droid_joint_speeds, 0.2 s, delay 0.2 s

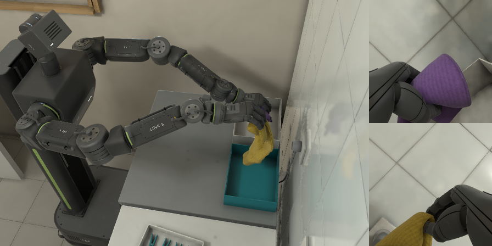R joints 107 21 -92 50 55 -29 44, 806 -126 367, 70 13 -71, 70 12 71, 0, tips 13 37 103, 17 49 106, 4 47 104, -10 42 103, -23 44 92. L joints 94 14 -122 45 42 -29 85, 815 163 91, 49 5 -87, -87 -8 -49, 12, tips 14 -30 103, 18 -54 105, 3 -54 104, -11 -50 103, -24 -51 92. Torso joints 659. Base. Camera 809 -845 1160, -20 63 -75, 97 24 -6

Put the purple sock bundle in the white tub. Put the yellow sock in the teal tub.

[-0.17, 0.03, -0.01, 0.10, -0.11, -0.08, 0.09, 1.00, 0.000, 0.000, 0.000, 0.000, 0.000, 0.000, 0.000, 0.000, 0.000, 0.000, 0.000, 0.000, 0.000, 0.000, 0.000, -0.12, -0.02, 0.03, -0.08, 0.08, 0.04, -0.10, 1.00, 0.000, 0.000, 0.000, 0.000, 0.000, 0.000, 0.000, 0.000, 0.000, 0.000, 0.000, 0.000, 0.000, 0.000, 0.000, 0.000, 0.000, 0.000, 0.00]
